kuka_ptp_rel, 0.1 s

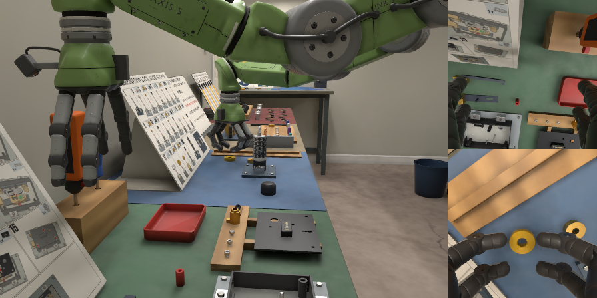R joints 2 9 46 38 142 114 -38, 572 -211 29, 0 0 -100, -100 3 0, 30, tips 19 -23 131, 18 23 131, -18 23 131, -18 -23 131. L joints 42 -35 92 59 114 155 -165, 344 435 178, 0 0 -100, 54 -84 0, 126, tips 18 74 147, 18 -74 147, -18 -74 147, -18 74 147. Torso joints 796. Base. Camera -80 744 306, 56 -80 -23, -82 -58 -1

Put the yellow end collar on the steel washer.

R: PTP_REL {A1 0.02, A2 0.20, A3 -0.58, A4 -0.04, A5 0.31, A6 -0.59, A7 0.29}
